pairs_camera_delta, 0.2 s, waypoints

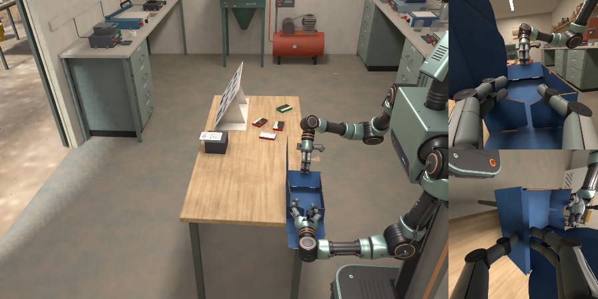R 370 104 1744, -14 97 -18, -11 -20 -97, 16, tips 0 -16 144, 12 17 145, -12 17 145. L 333 228 1552, 13 -57 81, 98 18 -3, 48, tips 0 32 145, 12 -34 147, -12 -33 146. Base. Camera 1955, -4 -83 -56

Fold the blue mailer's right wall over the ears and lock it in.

R: position x=+0 y=+0 z=+5 rotation rx=-9.8 ry=-0.9 rz=-0.5 grip=-14 thumb thumb_x=+0 thumb_y=+4 thumb_z=-1 index index_x=+0 index_y=-4 index_z=-2 middle middle_x=+0 middle_y=-3 middle_z=-1 | L: position x=+1 y=+8 z=+4 rotation rx=-0.4 ry=+0.3 rz=-0.4 grip=+3 thumb thumb_x=+0 thumb_y=+3 thumb_z=+0 index index_x=+0 index_y=+1 index_z=+0 middle middle_x=+0 middle_y=+0 middle_z=+0 | base forward=+0 left=+0 turn_left=+0.0
